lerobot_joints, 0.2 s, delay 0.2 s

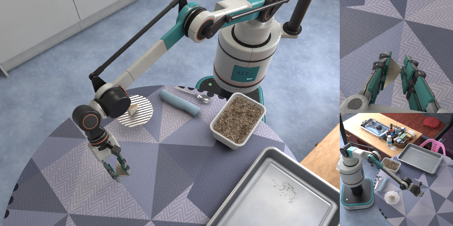R joints 44 71 104 30 88 94, 754 -514 104, 36 34 -87, 67 -74 -1, 30. Torso joints 25. Camera 1095 -291 1110, -51 -5 -86, -8 100 -2
{"j1.pos": 43.5, "j2.pos": 71.0, "j3.pos": 103.8, "j4.pos": 29.9, "j5.pos": 88.0, "j6.pos": 93.6, "grip.pos": 25, "t1.pos": 25.0}

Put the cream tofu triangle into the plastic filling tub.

{"j1.pos": 43.5, "j2.pos": 70.1, "j3.pos": 104.6, "j4.pos": 30.0, "j5.pos": 88.1, "j6.pos": 93.6, "grip.pos": 24, "t1.pos": 25.0}
